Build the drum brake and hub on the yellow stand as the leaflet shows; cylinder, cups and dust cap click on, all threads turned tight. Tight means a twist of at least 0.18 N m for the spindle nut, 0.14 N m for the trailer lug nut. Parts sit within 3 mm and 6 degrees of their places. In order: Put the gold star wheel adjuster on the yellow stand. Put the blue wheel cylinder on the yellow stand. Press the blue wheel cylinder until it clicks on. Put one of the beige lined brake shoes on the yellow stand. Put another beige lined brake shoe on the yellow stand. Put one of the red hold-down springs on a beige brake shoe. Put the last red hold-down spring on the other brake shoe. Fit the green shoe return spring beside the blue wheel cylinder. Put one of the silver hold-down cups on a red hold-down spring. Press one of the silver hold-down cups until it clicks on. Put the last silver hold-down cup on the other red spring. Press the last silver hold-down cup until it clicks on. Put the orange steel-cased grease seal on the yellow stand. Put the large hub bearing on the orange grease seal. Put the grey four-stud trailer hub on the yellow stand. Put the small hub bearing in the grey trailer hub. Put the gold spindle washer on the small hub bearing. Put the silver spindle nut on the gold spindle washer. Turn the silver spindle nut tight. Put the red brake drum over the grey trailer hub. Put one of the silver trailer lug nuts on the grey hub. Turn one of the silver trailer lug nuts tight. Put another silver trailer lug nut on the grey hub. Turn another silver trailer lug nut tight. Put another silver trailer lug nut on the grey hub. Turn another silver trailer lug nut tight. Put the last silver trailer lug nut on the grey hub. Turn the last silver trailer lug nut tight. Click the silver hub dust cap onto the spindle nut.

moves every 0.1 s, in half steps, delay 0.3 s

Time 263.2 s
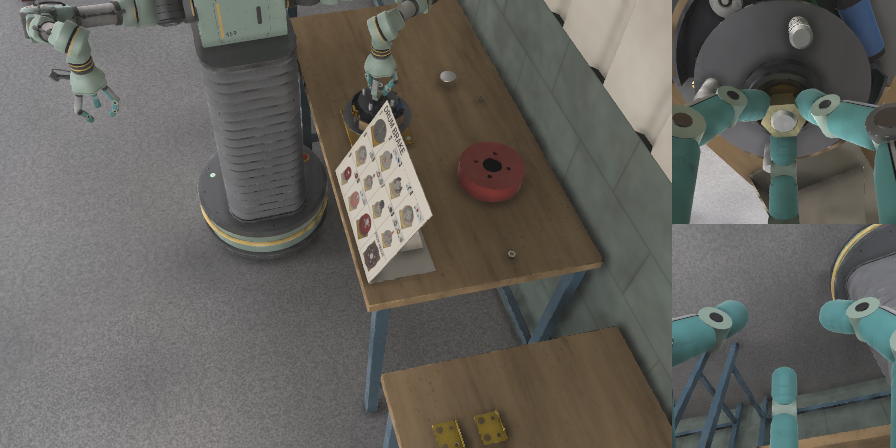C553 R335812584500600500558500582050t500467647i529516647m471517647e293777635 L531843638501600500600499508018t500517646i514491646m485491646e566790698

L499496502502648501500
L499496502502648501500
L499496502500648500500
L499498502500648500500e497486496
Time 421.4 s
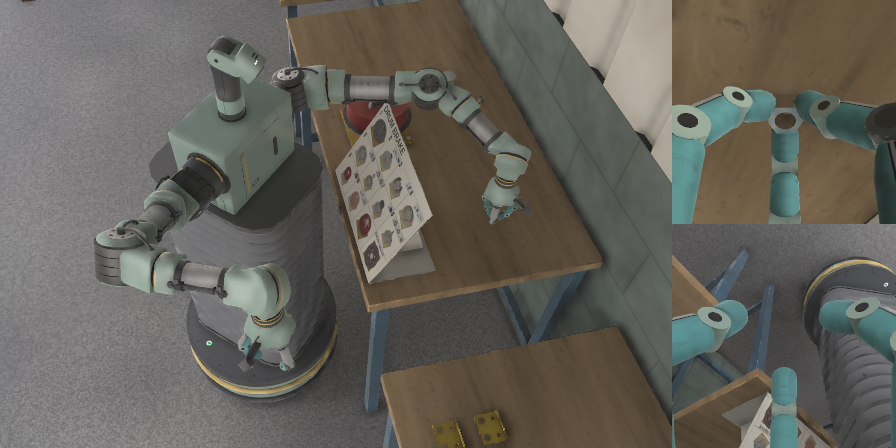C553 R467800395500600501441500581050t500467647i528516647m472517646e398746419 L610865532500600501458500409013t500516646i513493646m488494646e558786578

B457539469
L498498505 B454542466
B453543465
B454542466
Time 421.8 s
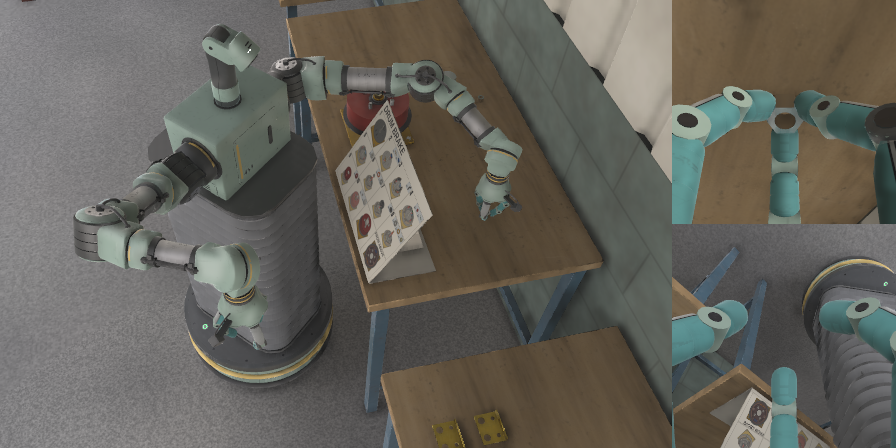C553 R452799411501600500446500584050t500467647i528516647m472517646e387746434 L604864538500600500452500412013t500516646i513493646m488494646e556785586

B457540468
B462535471
B469529476
B477521482
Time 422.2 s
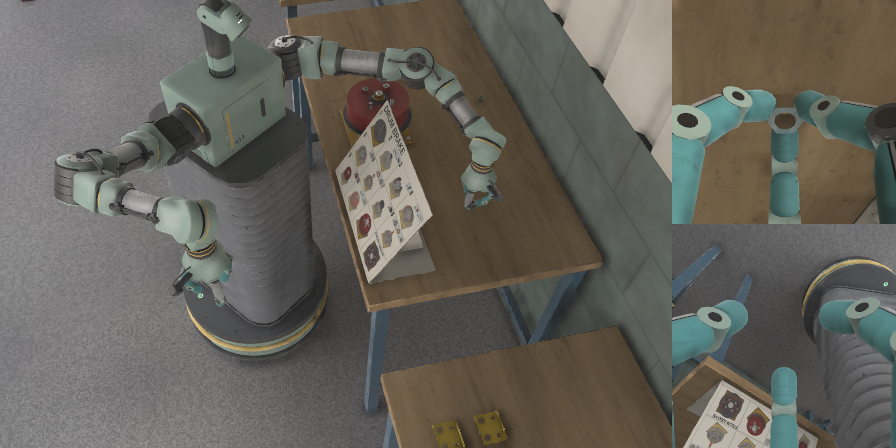C553 R431799436501600500455500589050t500467647i528516647m472517646e370746465 L595864546500600500443500418013t500516646i513493646m488494646e552786598

B486513489
B493506496
B492505496
B484511490
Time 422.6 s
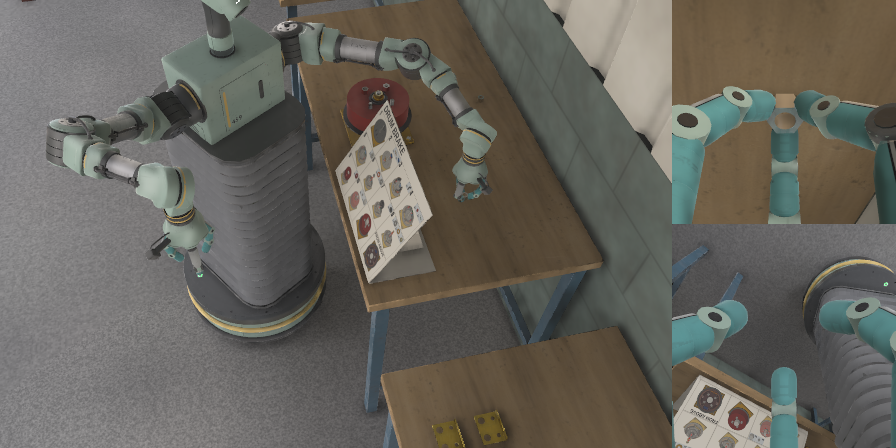C553 R420799453501600499461501592050t500467647i528516647m472517646e360746488 L591864552500600500438500422013t500516646i513493646m488494646e551786606

B473520482
B464527476
B456532472
B452537469
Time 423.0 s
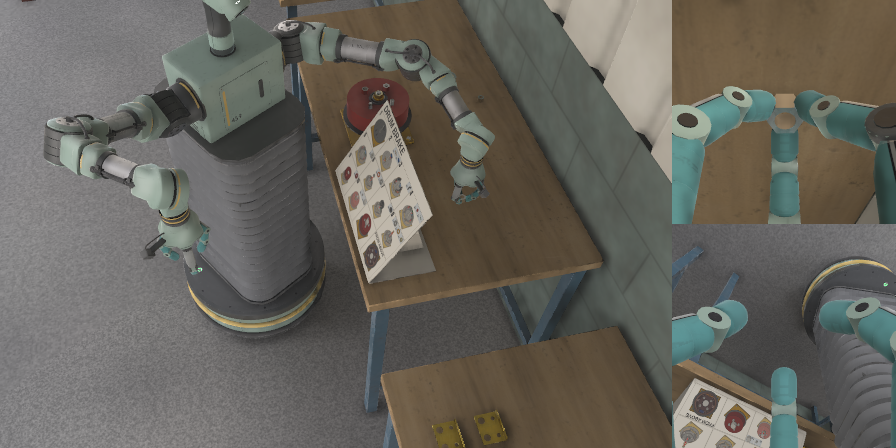C553 R414801458501600501464499593050t500467647i528516647m472517646e353746500 L588865552500600501435501424013t500516646i513493646m488494646e550785612

B450539467
B450538467
B451536468
B456534471
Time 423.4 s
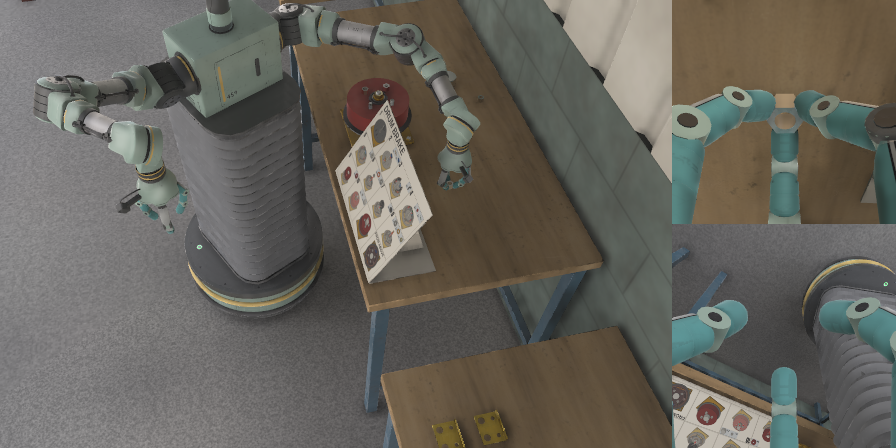C553 R399799484501600500471501596050t500467647i528516647m472517646e344746523 L580863564500600500430500429013t500516646i513493646m488494646e548785623

B462529475
B470522480
B479515486
B490507493
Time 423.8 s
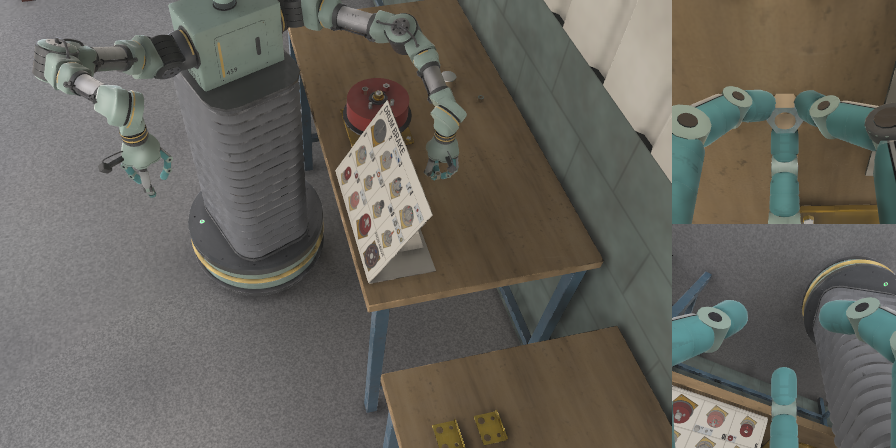C553 R386799511501600500480500598050t500467647i528516647m472517646e335746556 L573863574500600500423500436013t500516646i513493646m488494646e546786635

Li479511487m522511486
hold
hold
hold
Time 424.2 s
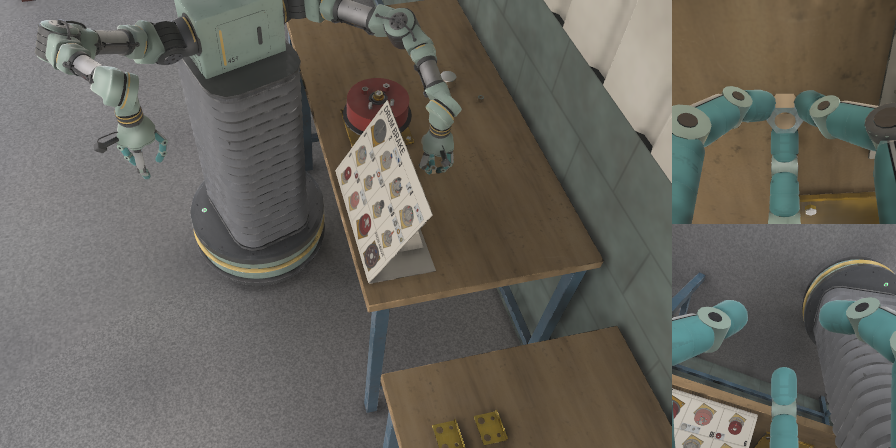C553 R382799522501600499484501599050t500467647i528516647m472517646e331746571 L571864578500600500421500438013t500516646i513493646m488494646e545786641

hold
hold
hold
hold
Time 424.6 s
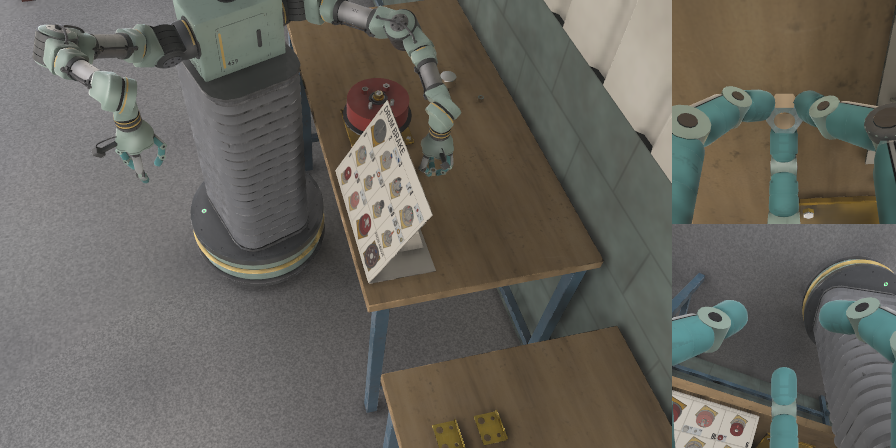C553 R381800520501600500484500599050t500467647i528516647m472517646e331746571 L571864577500600500421500438013t500515646i513493646m489493646e546786641

hold
hold
hold
hold
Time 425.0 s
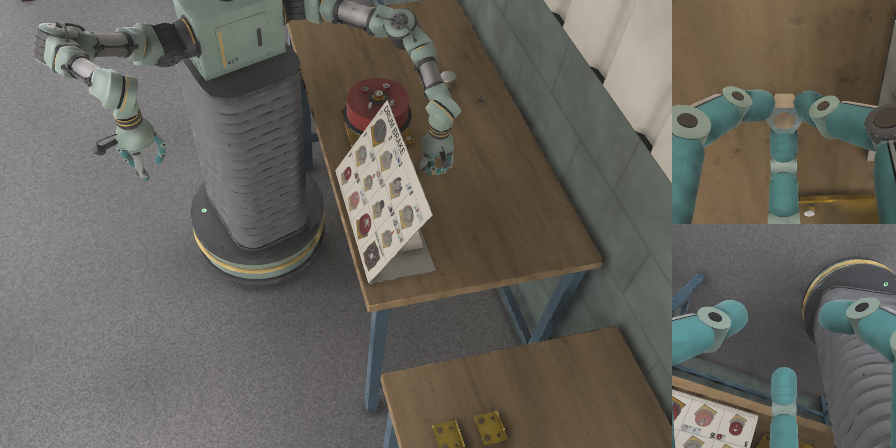C553 R381799521501600500484500599050t500467647i528516647m472517646e331746571 L571864577500600500421500438013t500515646i513493646m489493646e545786641

L489484523500472500500
L479472541500446500500
L472460557500424500500
L471456564500418500500
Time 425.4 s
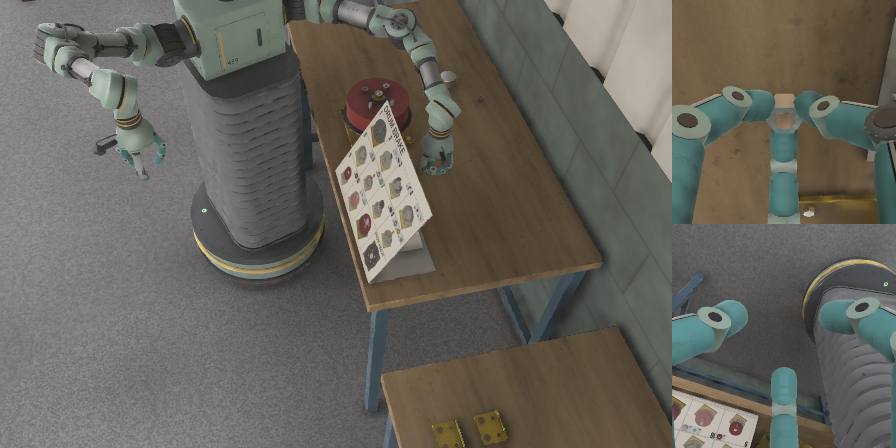C553 R381799521501600500484500599050t500467647i528516647m472517646e331746571 L571864577500600500422500438013t500515646i513493646m489493646e546786641

L469456565500416500500
L469456562499414501500e524480569
L469458562499414501500
L471458561499414501500
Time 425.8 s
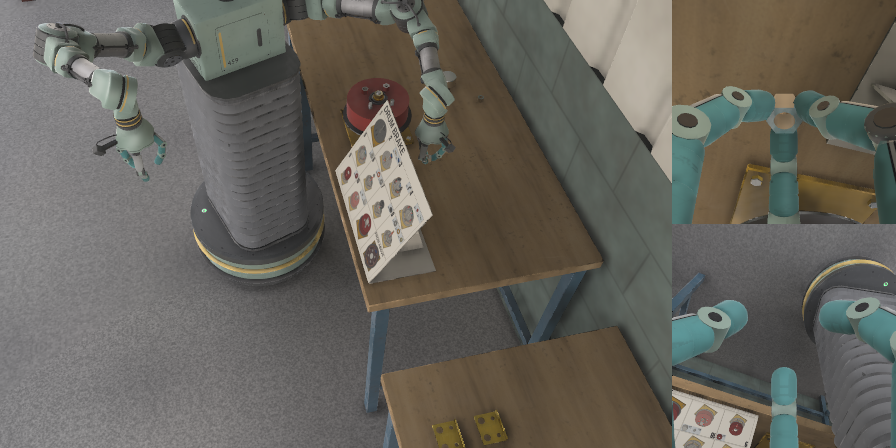C553 R381799521501600500484500599050t500467647i528516647m472517646e331746571 L566857588501600500460500408013t500515646i513493646m489493646e551777654

L471456561501414501500
L468456561501414501500
L465456561501414501500
L462458558500416500500
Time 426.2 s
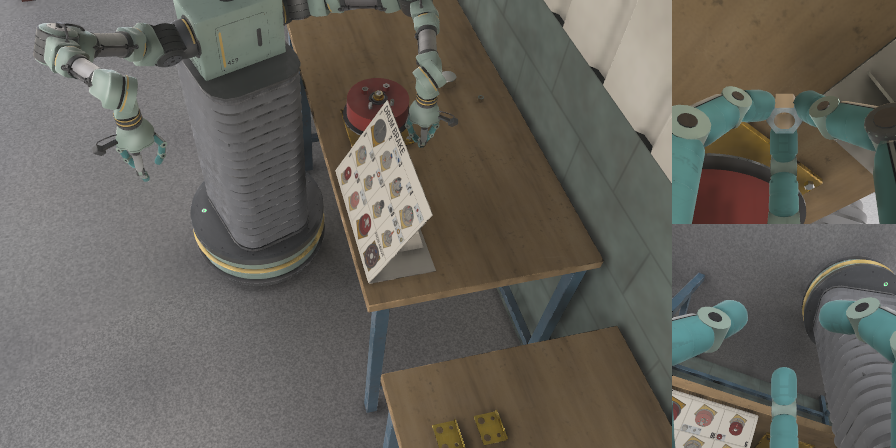C553 R381799521501600500484500599050t500467647i528516647m472517646e331746571 L561851597500600499503499400013t500515646i513493646m489493646e554774664

L457460555500416500500
L451466550500416500500
L441472543501414501500
L435480537501414501500
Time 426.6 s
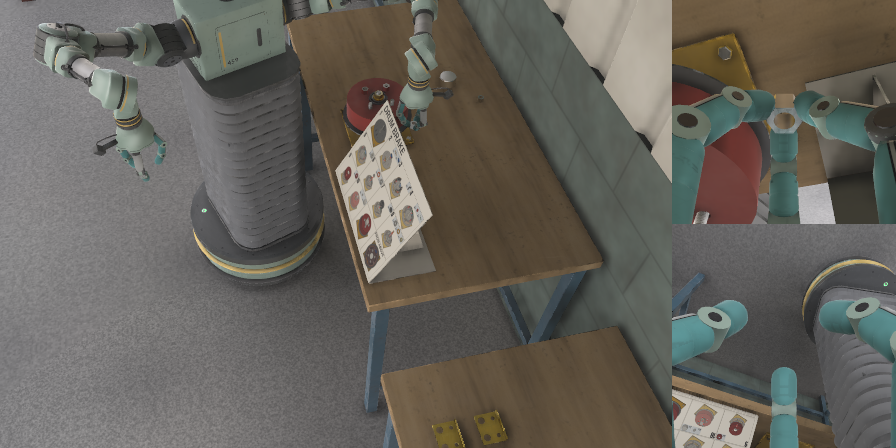C553 R381799521501600500484500599050t500467647i528516647m472517646e331746571 L555844607500600499552499414013t500515646i513493646m489493646e556771675

L427486529501414501500e499492510
L425488522500414500500
L422488513499414501500
L422490508499414501500
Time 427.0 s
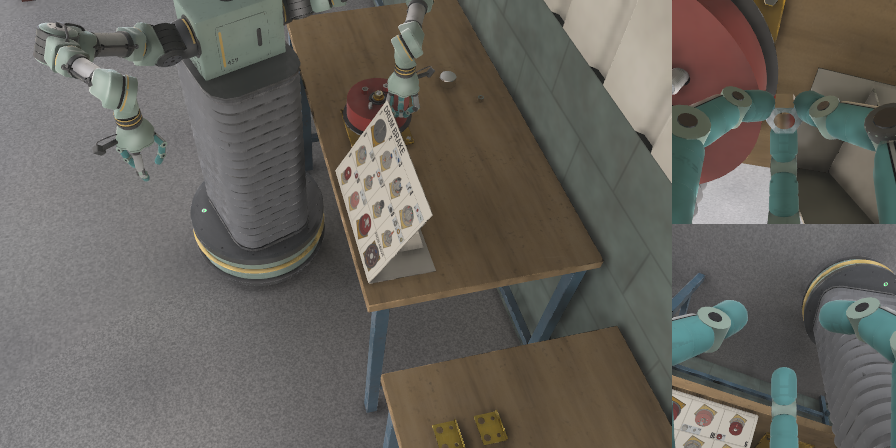C553 R381799521501600500484500599050t500467647i528516647m472517646e331746571 L545839614500600500587500450013t500515646i513493646m489493646e556770683

L422492502500414503500
L421492498501414501500
L421490495501414501500
L422490496500416500500
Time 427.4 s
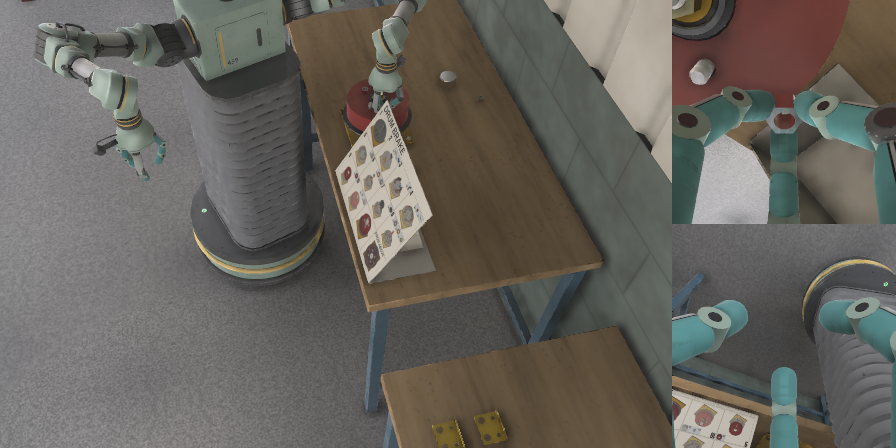C553 R381799521501600500484500599050t500467647i528516647m472517646e331746571 L530838616500600499600500505013t500515646i513493646m489493646e556769681

L424490503499416501500
L432490515499414501500i478511486m521513486e494496472
L466488531499414501500
L506488545500414503500
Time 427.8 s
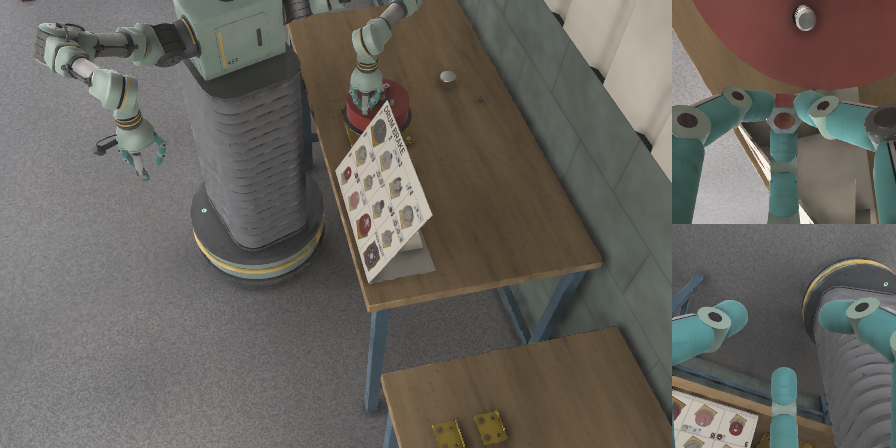C553 R381799521501600500484500599050t500467647i528516647m472517646e331746571 L517836615501600500585500553013t500515646i513493646m489493646e555769674

L541490552500414503500
L555494549501416501500
L551500539500430500500e517554554
L540508528500446500500e520592531
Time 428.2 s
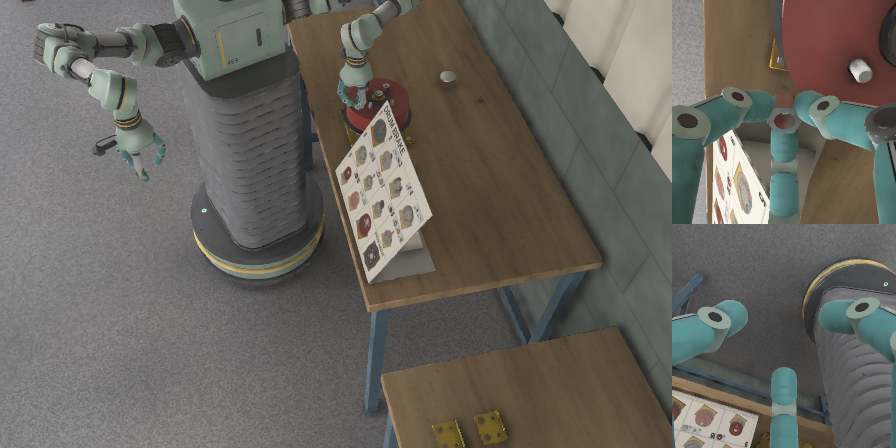C553 R381799521501600500484500599050t500467647i528516647m472517646e331746571 L514835620500600500554500584013t500515646i513493646m488494646e555769675

L531514522500456500500e518616515
L524514518500466500500e511598508
L514508511500478500500e506556506
L504502507e500522497
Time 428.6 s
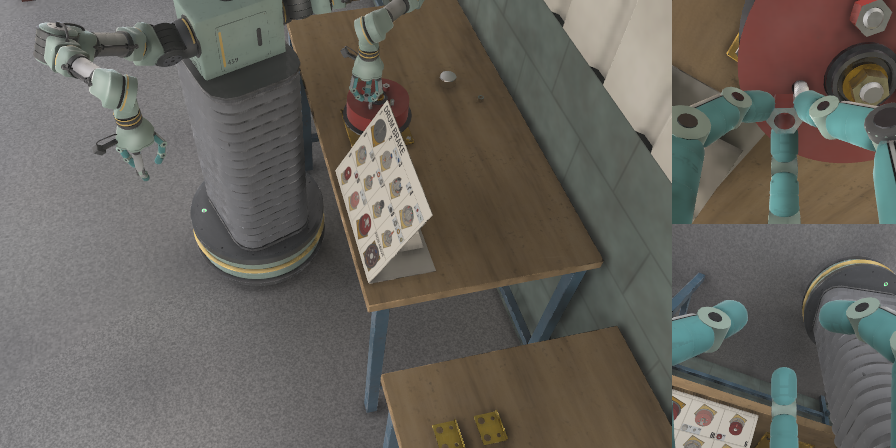C553 R381799521501600500484500599050t500467647i528516647m472517646e331746571 L523836626500600500514500599013t500515646i513493646m488494646e559783686

Le500506497
hold
hold
L500506500
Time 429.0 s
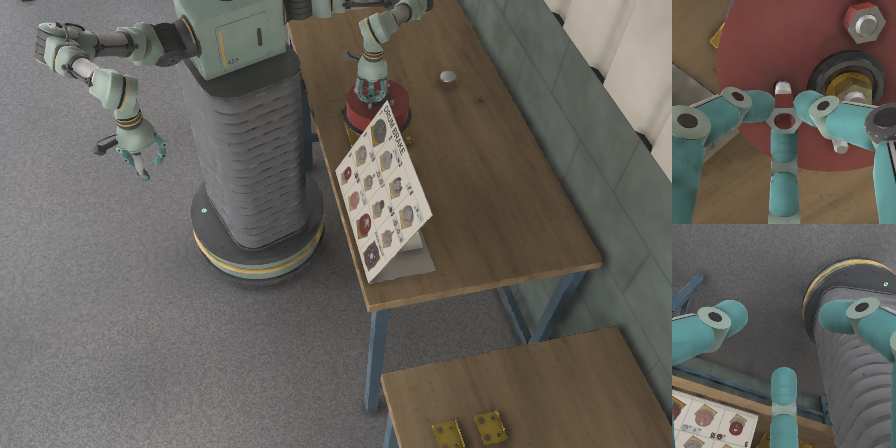C553 R381799521501600500484500599050t500467647i528516647m472517646e331746571 L525837628500600500504500600013t500515646i513493646m488494646e560790688

L501516499501500499500
L501528499e501528490
L500532500e503534491
L500524500
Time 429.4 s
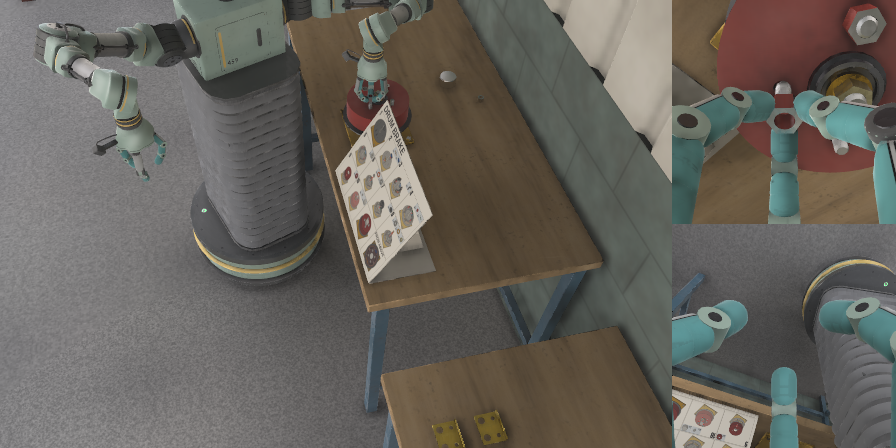C553 R381799521501600500484500599050t500467647i528516647m472517646e331746571 L525839628500600500504500600013t500515646i513493646m488494646e560791687

Li479512486m522512485
L499502501
hold
hold
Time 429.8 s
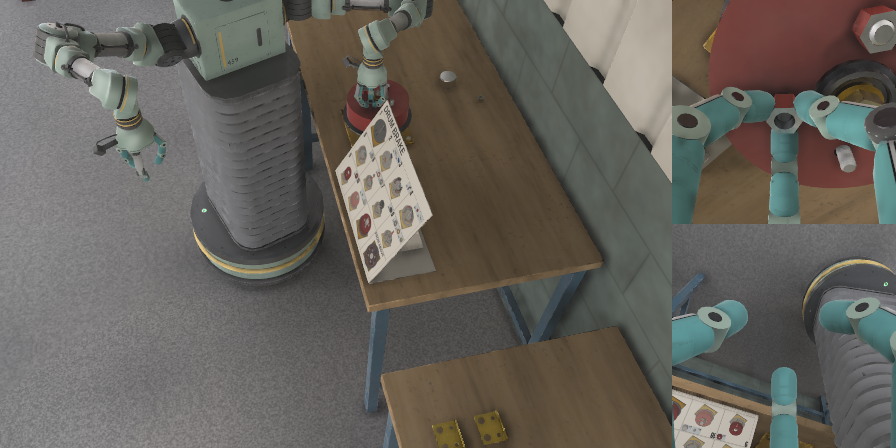C553 R381799521501600500484500599050t500467647i528516647m472517646e331746571 L525843627500600500504500600013t500515646i513493646m488494646e560795687

L499498501500536500500
L499498501500572500500
L497498503500608500500
L497498503500626500500
L497498503500636500500
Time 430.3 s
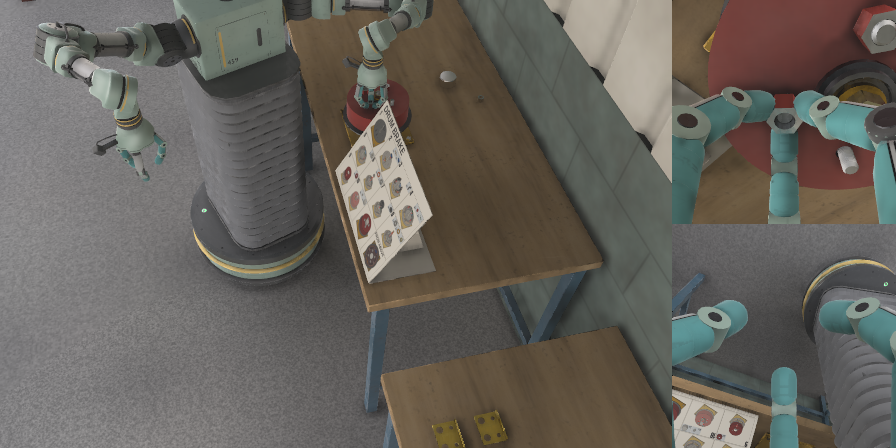C553 R381799521501600500484500599050t500467647i528516647m472517646e331746571 L525843627500600500508500600013t500515646i513493646m488494646e560795687

L497498503500640500500
L497498503500640500500
L499498504500642500500
L499498504500642500500e497474500
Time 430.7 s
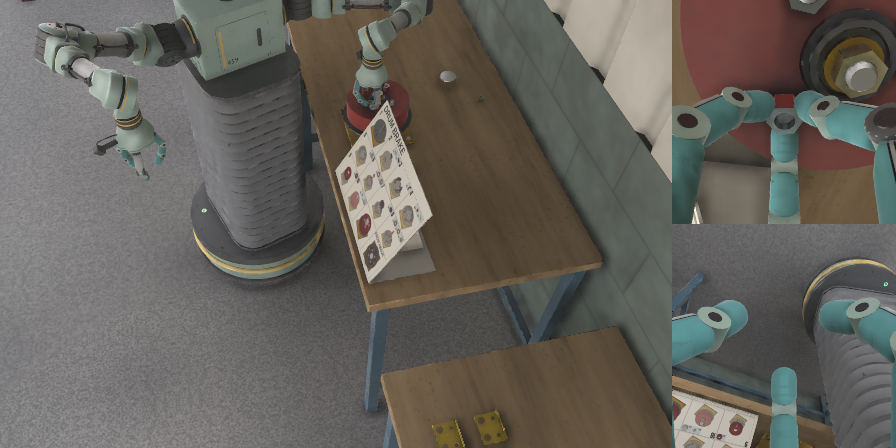C553 R381799521501600500484500599050t500467647i528516647m472517646e331746571 L525843627500600500577500564013t500515646i513493646m488494646e560791687

L499498504500642500500
L499498504500640500500
L500498503500640500500
L500498503500640500500
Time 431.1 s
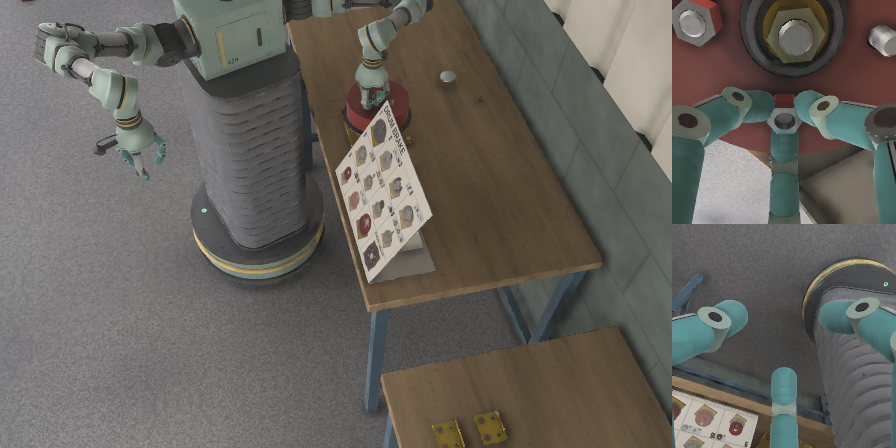C553 R381799521501600500484500599050t500467647i528516647m472517646e331746571 L525843627500600500599500485013t500515646i513493646m488494646e560787688

L500498503500642500500
L500498503500642500500
L500498503500642500500
L500498503500640500500
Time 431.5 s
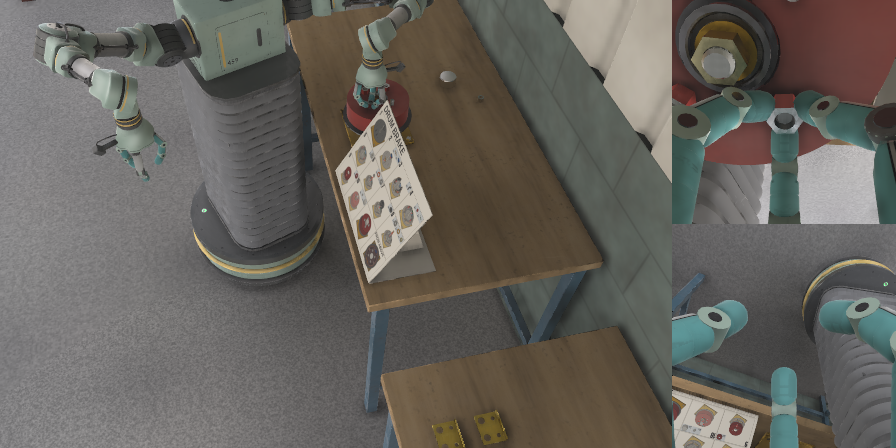C553 R381799521501600500484500599050t500467647i528516647m472517646e331746571 L525843627500600500556500417013t500515646i513493646m488494646e560785689

L500498503500640500500e496476496
L501498501500640500500
L501498501500642500500
L501498501500642500500i480512487m522511486
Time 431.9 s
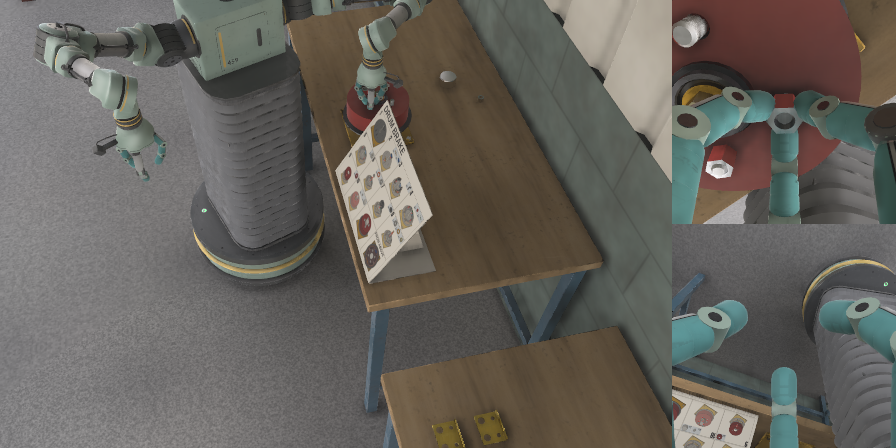C553 R381799521501600500484500599050t500467647i528516647m472517646e331746571 L525843628500600500485500401013t500515646i513493646m488494646e559783689

L501498501500642500500
L500498500500640500500
L500498500500640500500
L500498500500642500500
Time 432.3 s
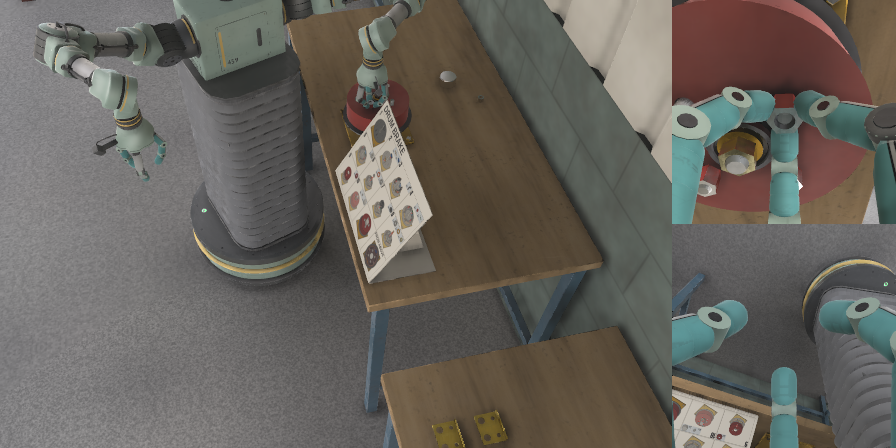C553 R381799521501600500484500599050t500467647i528516647m472517646e331746571 L525844628500600500411500454013t500515646i513493646m488494646e559779689

L500498500500642500500
L499498501500642500500e496480496
L499498501500634500500
L499498501500594500500
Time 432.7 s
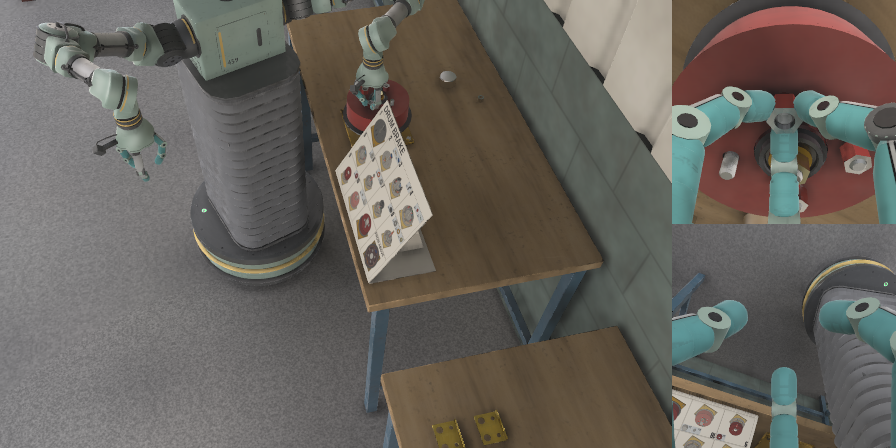C553 R381799521501600500484500599050t500467647i528516647m472517646e331746571 L525844627500600500406500535013t500515646i513493646m488493646e558777689

L499498501500550500500
hold
hold
hold
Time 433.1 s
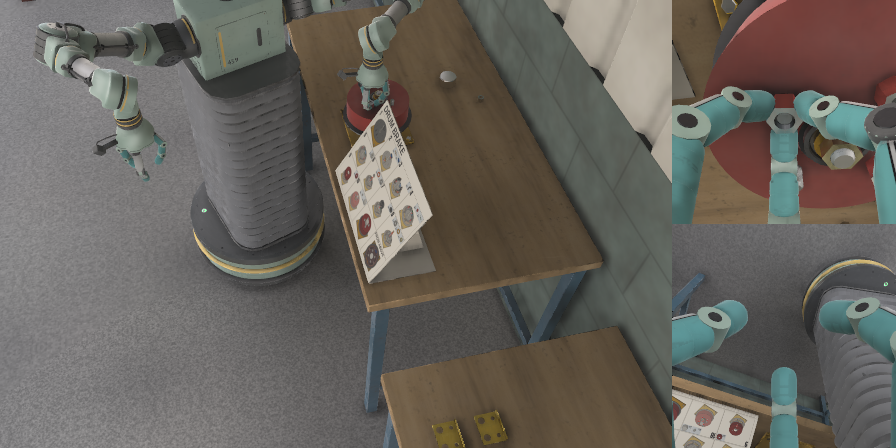C553 R381799521501600500484500599050t500467647i528516647m472517646e331746571 L525844627501600500447500585013t500515646i513493646m488493646e558774689

hold
L499498501500496500500t500491496i489506495m512506494
L497494503500492500500t500499500i499500500m501500500
L497484503500478500500t500502500i501499500m499499500
L497472503500458500500t500503499i502499499m498499499
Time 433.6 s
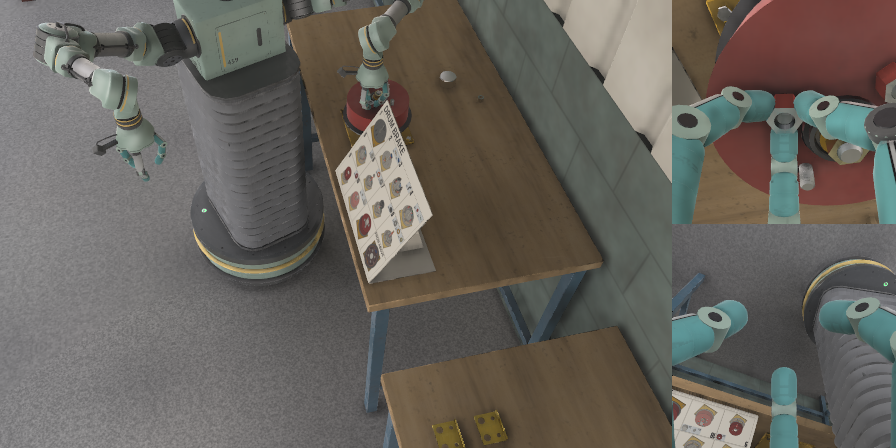C553 R381799521501600500484500599050t500467647i528516647m472517646e331746571 L525844627501600500454500589013t500515646i513493646m488493646e558774689

L499474501500424500500t500502499
L499482501501392499500t500501500
L499494501503370497500i502499500m497499500
L499498501501362496500t500501501i502499501m497498501
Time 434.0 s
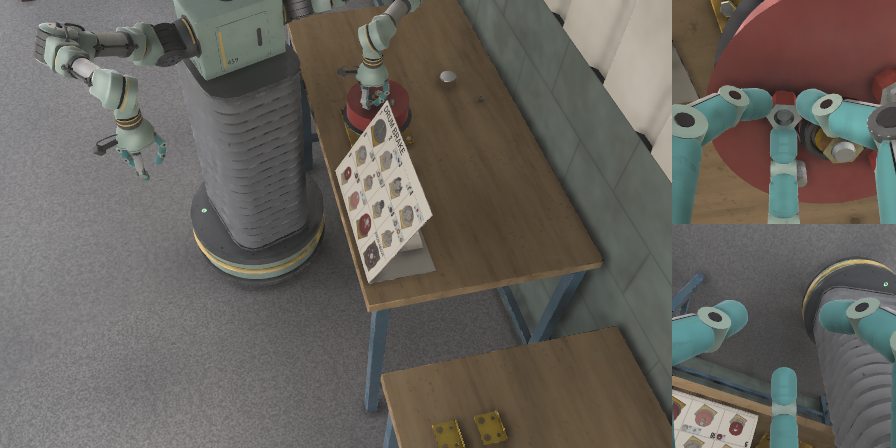C553 R381799521501600500484500599050t500467647i528516647m472517646e331746571 L525841627501600500440500580018t500518645i515492646m486492646e558773689

L499498501501360496500i502499501e501508487
L499498501500360494500
L499496501500360494500
L499498501499360493500
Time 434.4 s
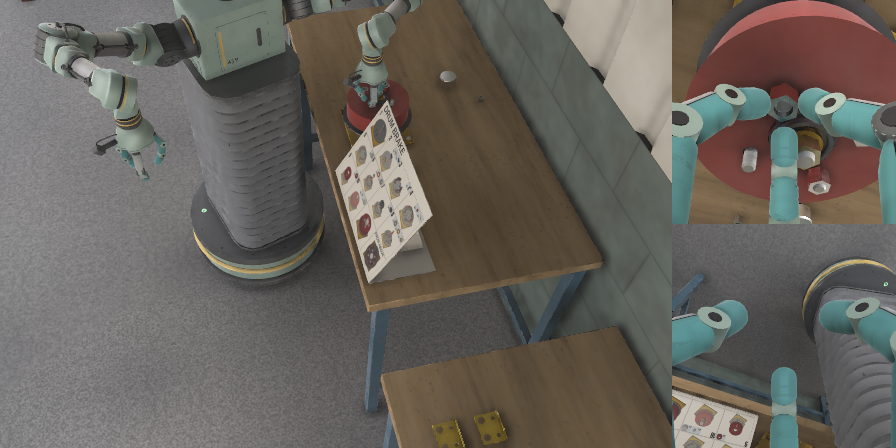C553 R381799521501600500484500599050t500467647i528516647m472517646e331746571 L525840627502600502402501517022t500519646i516491646m484491646e558775687

L500498503499360493500
L500498503500360492500
L499498501500360492500e501510484
L499498501499360490500
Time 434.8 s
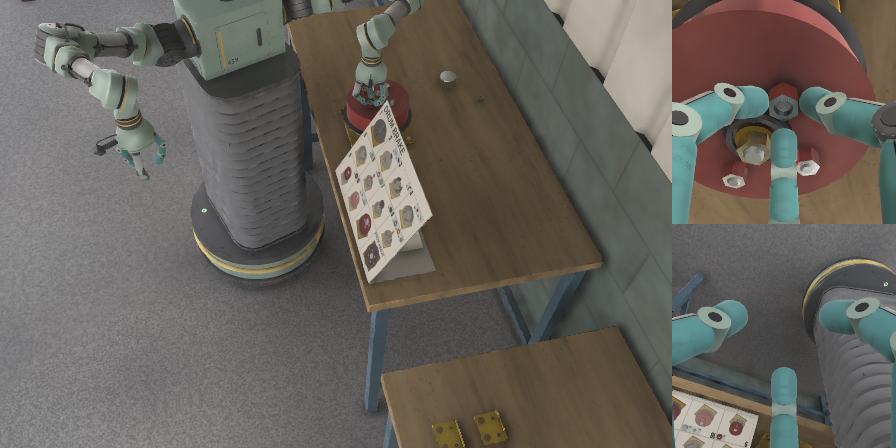C553 R381799521501600500484500599050t500467647i528516647m472517646e331746571 L525840627503600504421504439023t500520646i517490647m483490647e558777686

L499498501497360489500t500501500
L499498501497360489500
L499498501497360489500
L499498501496360487500
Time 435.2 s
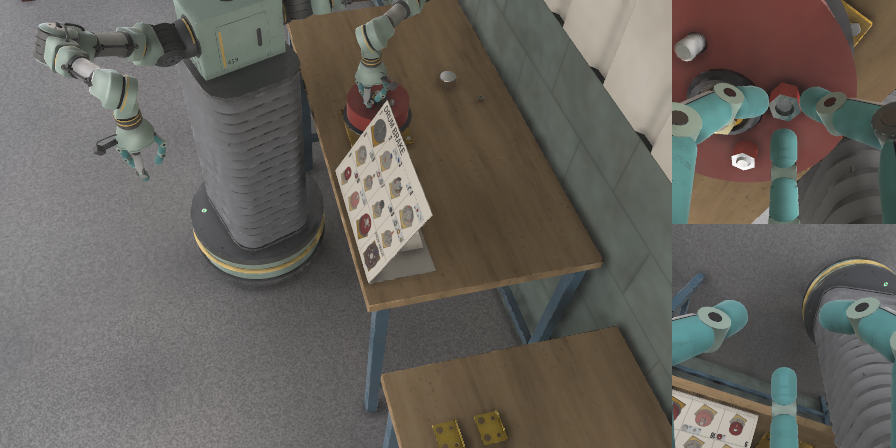C553 R381799521501600500484500599050t500467647i528516647m472517646e331746571 L525840627504600506482506402023t500520646i517490647m483490647e559779684

L499498501496360487500
L499498501496360487500
L499498501494360486500e500514486
L499498501496360484500
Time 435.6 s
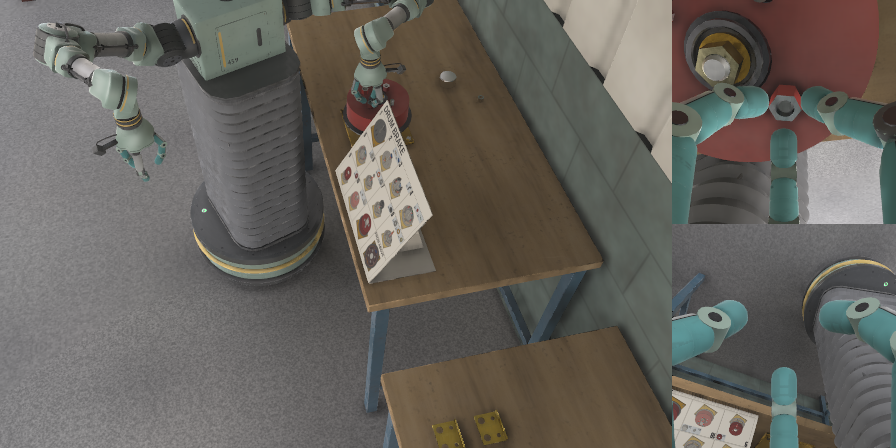C553 R381799521501600500484500599050t500467647i528516647m472517646e331746571 L525840627505600508569502427024t500521646i517490647m483490647e559783682

L499498501494362483500
L499498501494362483500
L500498500493362484500
L500500503493366484500
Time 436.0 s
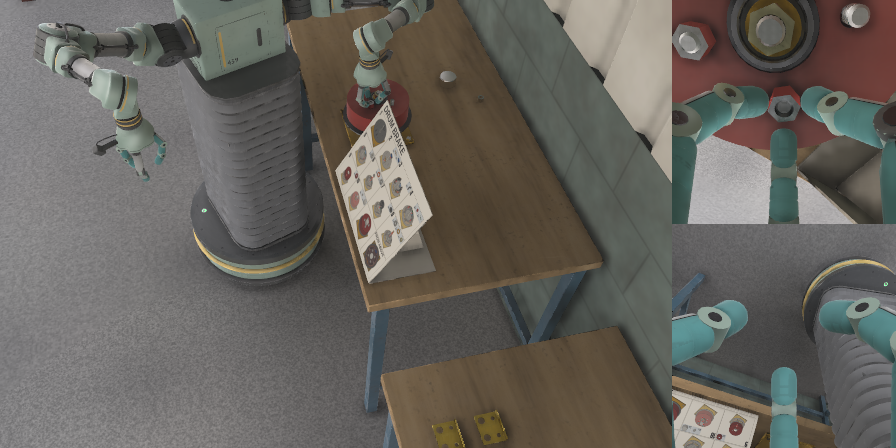C553 R381799521501600500484500599050t500467647i528516647m472517646e331746571 L525840627506599509599495491024t500521646i517490647m483490647e559785681

L500512503494392486500
L500522503496426490500
L499520501497462494500
L500510503499484499500
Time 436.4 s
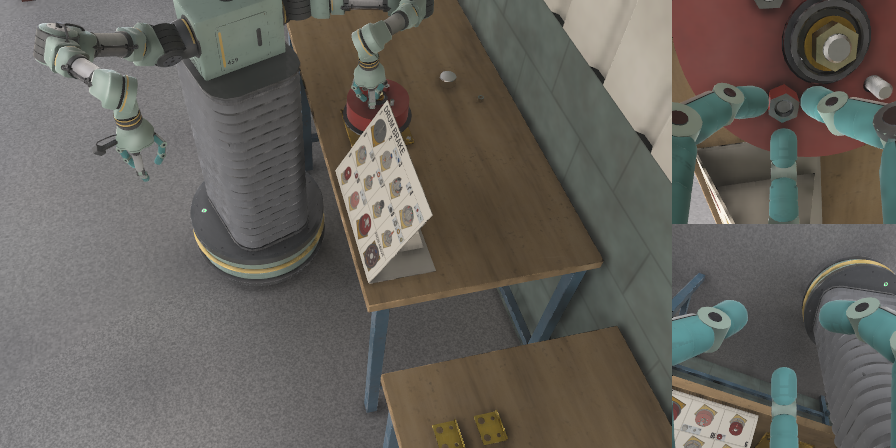C553 R381799521501600500484500599050t500467647i528516647m472517646e331746571 L525840627507599511574487566024t500521646i517490647m483490647e559789679

hold
L500498503
hold
hold
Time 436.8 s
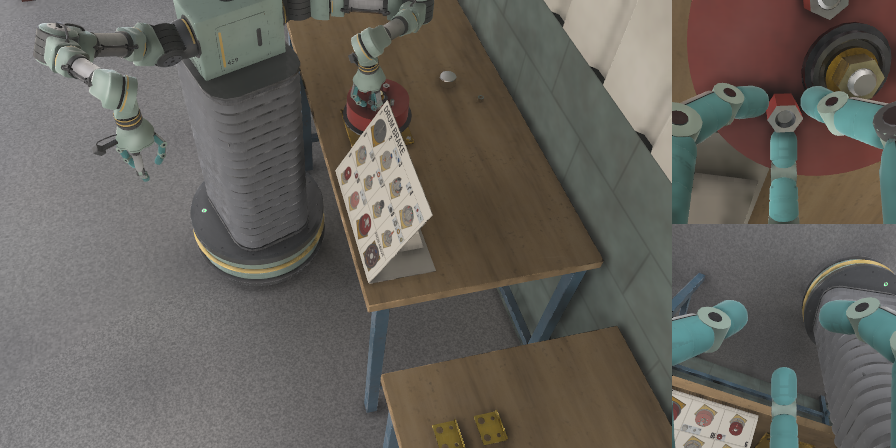C553 R381799521501600500484500599050t500467647i528516647m472517646e331746571 L525843627508599512547486587024t500521646i517490647m483490647e559792678

L499498501500502500500t500496500i495502500m504503500
L499498501500504500500
L499498501500508500500t500496500i495503500m505503500
L500498503501516501500t500496500i499501500m505503500
L500498503504554507500t500496498i494504497m506503497
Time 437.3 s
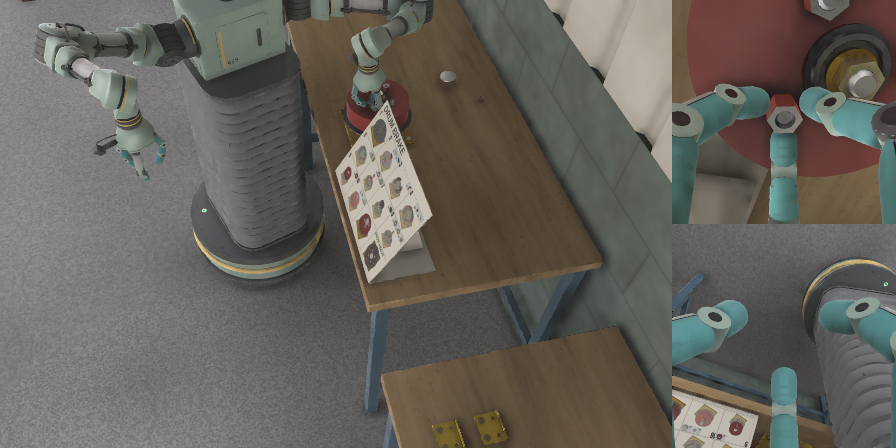C553 R381799521501600500484500599050t500467647i528516647m472517646e331746571 L525843627508599512547486587020t500519646i515491647m485491647e559792678

L500498503507598513500t500490495i485509491m514508491
L500498503510630515500t500488493i483511489m517509489
L500498503511642517500i484510490m516508490
L500496503511644517500t500488494i483511489m517508490
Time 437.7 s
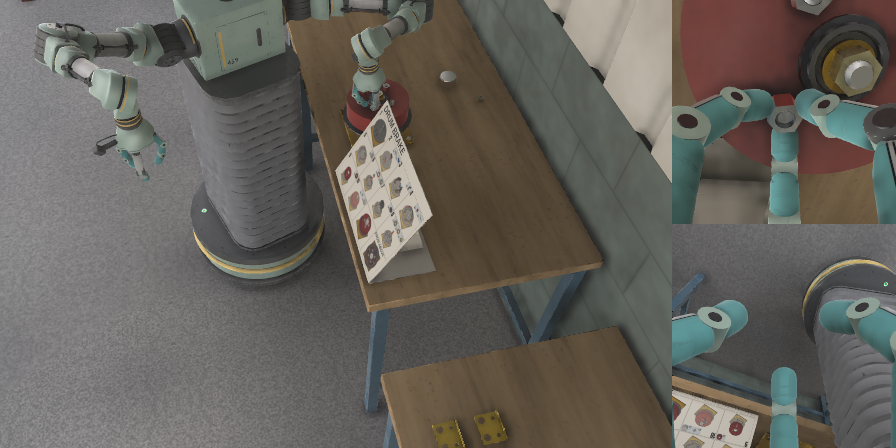C553 R381799521501600500484500599050t500467647i528516647m472517646e331746571 L525843627508599512563486576015t500516646i513492647m487493647e559792678

L500496503510646518500t500487493i481512487m519510488
L500496503510646518500t500485492i479513485m521511486
L500496503511646517500i478514484m522511485
L499496501511646517500
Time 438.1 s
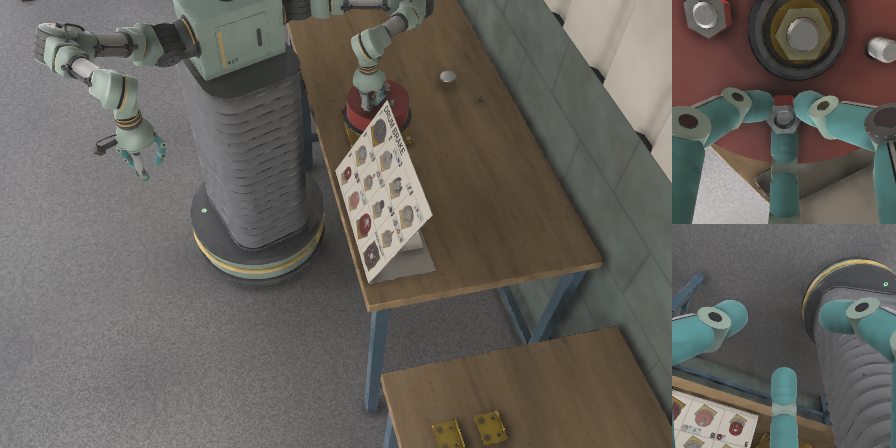C553 R381799521501600500484500599050t500467647i528516647m472517646e331746571 L525843627508599512600492504014t500515645i513492647m487493646e559787678

L499496501511646517500e494470494
L499496501511646517500
L500496503511646517500
L500496503511646517500
